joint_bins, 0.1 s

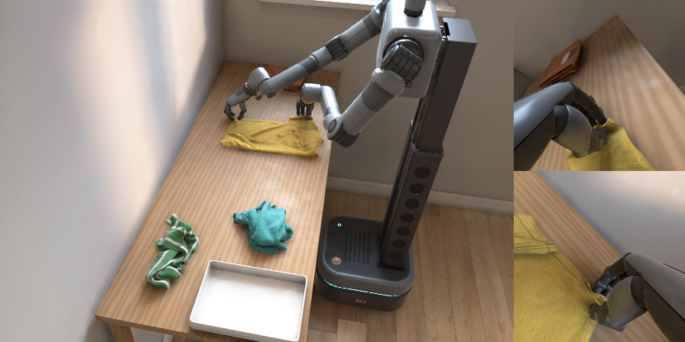R joints 39 19 -52 57 21 -41 40, 682 -101 16, 0 0 -100, 98 19 0, 13, tips 17 35 122, 25 62 123, 6 66 124, -14 62 121. L joints 28 13 -74 91 26 -48 5, 375 -169 16, 1 0 -100, -27 96 0, 6, tips 18 -40 121, 25 -61 123, 6 -65 124, -14 -63 121. Torso joints 823. Base. Camera 264 1556 1208, 14 -73 -66, -98 -20 1

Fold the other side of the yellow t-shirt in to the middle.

128 128 128 129 128 128 128 0 129 133 126 128 125 127 128 126 127 128 127 128 127 129 128 129 127 128 128 0 128 126 127 128 129 127 128 129 128 128 128 128 128 128 128 128
